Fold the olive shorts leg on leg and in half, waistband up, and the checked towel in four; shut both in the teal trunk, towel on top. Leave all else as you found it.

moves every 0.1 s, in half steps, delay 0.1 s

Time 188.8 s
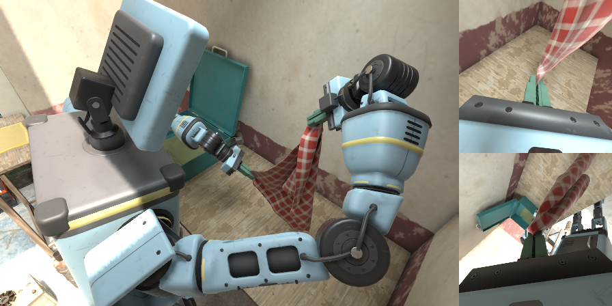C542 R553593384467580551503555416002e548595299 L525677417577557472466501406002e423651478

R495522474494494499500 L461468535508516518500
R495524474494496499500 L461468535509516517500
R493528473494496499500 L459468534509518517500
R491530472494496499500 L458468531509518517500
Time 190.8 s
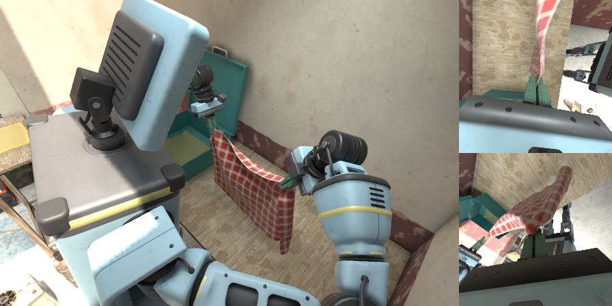C542 R538633362465589530519538410002e547612275 L485643439520595475421500439002e409611488

R487526495 L485484505507508504500
R489522496498498499500e494500490 L485488505506508506500
R493512496 L492492502
hold
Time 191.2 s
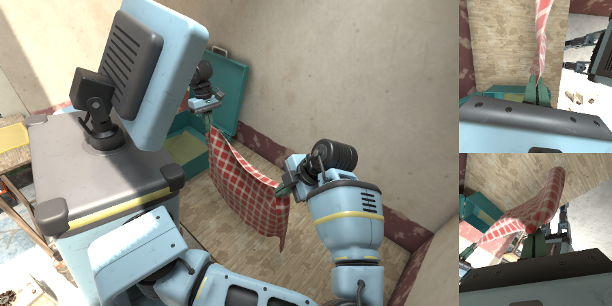C542 R535638361465589527522536409002e546613273 L482639440515597479418500443002e410608488

hold
R502500501
hold
hold
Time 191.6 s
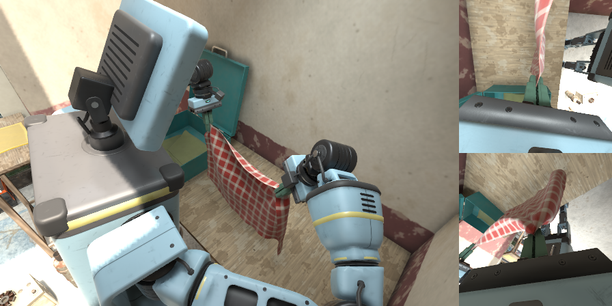C542 R535638361465589527522536409002e546613273 L482639440514597478418500443002e410608488

hold
hold
hold
hold
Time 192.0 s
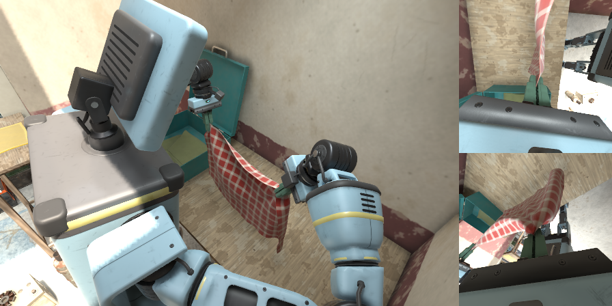C542 R535638361465589527522536409002e546613273 L482639440514597479418500443002e410608488

hold
hold
hold
hold
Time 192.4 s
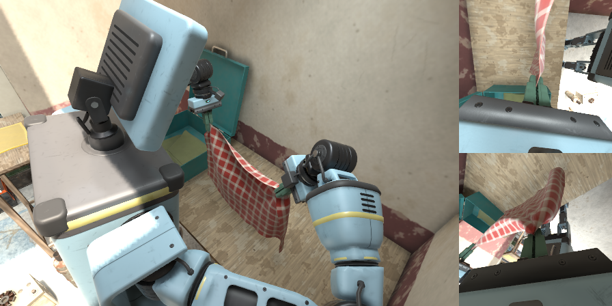C542 R535638361465589527522536409002e546613273 L482639440514597479418500443002e410608488

hold
hold
hold
hold
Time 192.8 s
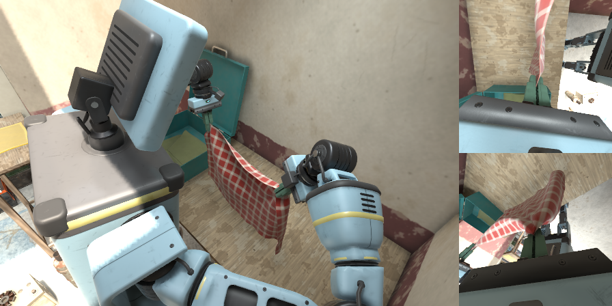C542 R535638361465589527522536409002e546613273 L482639440514597479418500443002e410608488

hold
hold
hold
hold
hold
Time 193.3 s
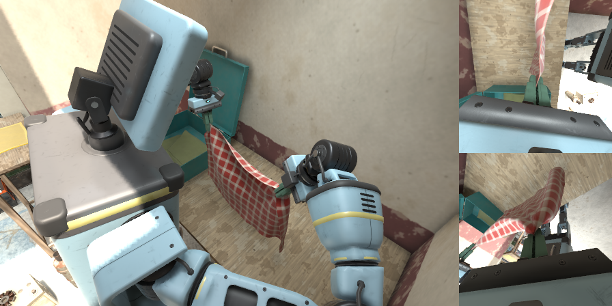C542 R535638361465589527522536409002e546613273 L482639440514597479418500443002e410608488

hold
hold
hold
hold
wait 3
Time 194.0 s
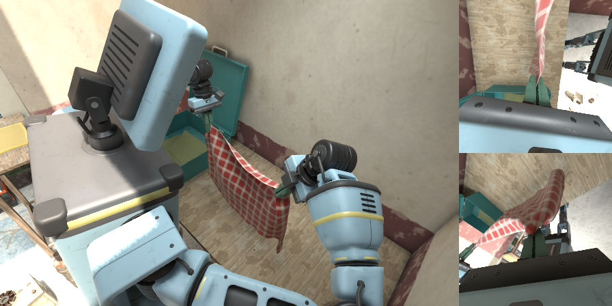C542 R535638361465589527522536409002e546613273 L482639440514597479418500443002e410608488

hold
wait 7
R486514489498500499500 L485512491
R474530478497500498500 L470524480502500501500
R472536477 L469528477503500502500
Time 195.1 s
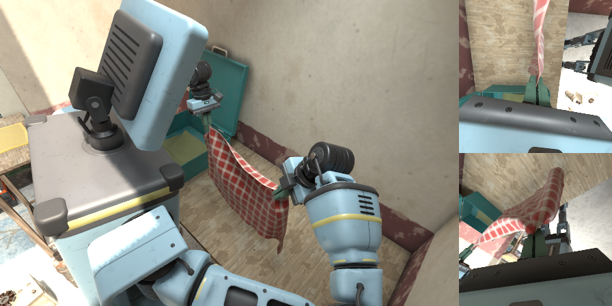C542 R534639360465590527522536409002e546613272 L481640439514597479418500443002e409608488

R479536481497498501500 L476528481
R485536486497498501500 L484532488503502502500
R489536491 L491532492503502502500
R494536494498500499500 L492532493
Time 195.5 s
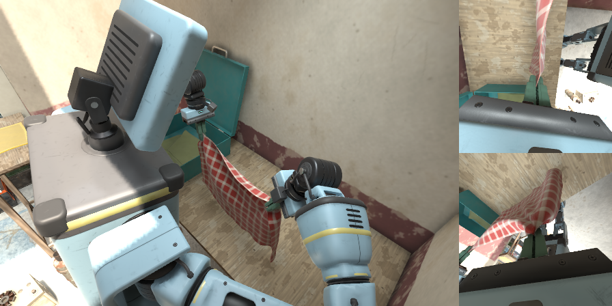C542 R529648355465590525523534409002e544616267 L475648435513597482418500443002e407611488

R498536496498500499500 L496532495503500502500
R506536501 L503534502
R512538507 L512536507503500502500
R521540515 L521538515503500502500
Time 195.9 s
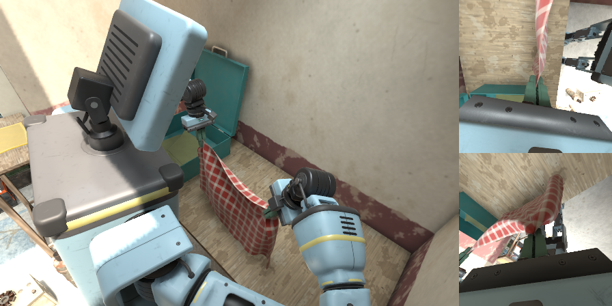C542 R529656355466591524523533408002e543619266 L475655435511598483418500443002e408614488

R531538518500498500500 L530538520505500503500
R538538522 L538538522505500503500
R541538524e511508528 L541538524503500502500
R543538525 L540538526503500502500
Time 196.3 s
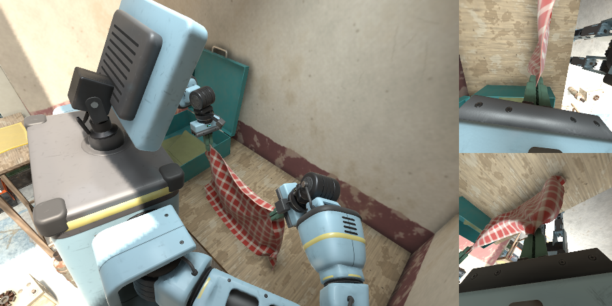C542 R536665359465591524524533409002e545623270 L482664439509599487418500443002e412617488

R540536526499498497500 L540536526503500502500e526508495
R539536525 L539536525504500500500
R540536523 L537534524504500500500
R540534526502500497500 L539534525503500502500
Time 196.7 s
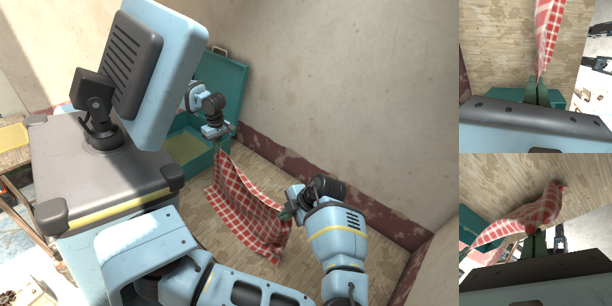C542 R545673365465591523525533409002e547626276 L491672445507599489418500443002e418620487

R540534526 L540534526503502502500
R540534526500502496500 L540534526503502502500
R542532527501502494500 L540534526503500502500
R542530527502500492500 L542532527504500500500
